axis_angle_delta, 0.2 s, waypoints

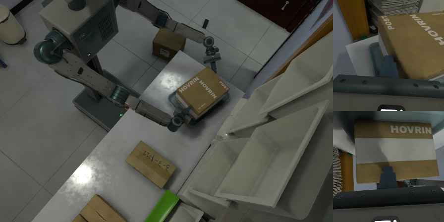R 699 133 143, 1 87 -50, -100 2 1, 0. L 689 465 144, 72 -51 -48, -58 -81 -1, 0. Camera 834 -462 1614, -15 31 -94, 80 59 7

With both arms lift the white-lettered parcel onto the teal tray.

right position: -0.5 0.4 -0.4; rotation: 0.81 -0.10 0.59 1.1; gripper: 0.0
left position: 0.2 -0.4 -0.3; rotation: -0.64 -0.31 -0.71 1.6
